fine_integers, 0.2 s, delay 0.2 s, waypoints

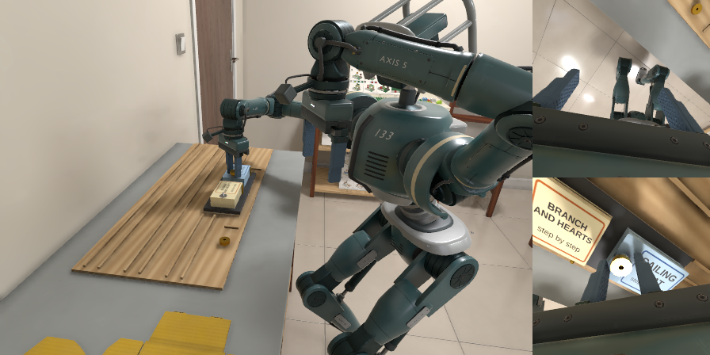R 429 -275 76, 0 0 -100, 38 -93 0, 35. L 357 215 309, 0 0 -100, 0 -100 0, 110. Base. Camera 619 758 560, -25 -87 -43, -96 27 2
42904,-27455,7579,-30787,-6070,32,3512,35714,21479,30884,31415,19,9,11000,0,0,0

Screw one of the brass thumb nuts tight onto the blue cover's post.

42898,-27451,7595,-31241,-2787,-7,182,35713,21481,30882,31414,19,8,11000,-18,-27,-3
